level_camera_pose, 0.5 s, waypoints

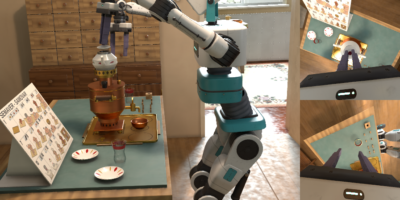R -186 389 2270, -7 99 -12, 86 0 -51, 71. L -213 255 1813, -18 98 -10, -49 0 87, 15. Base. Camera 675, -1 28 96, 100 4 0
R454597818493599488586500449071 L447564703482598490451500587015 B500500500

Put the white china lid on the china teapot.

R453597818 L447568703481598489451500587010
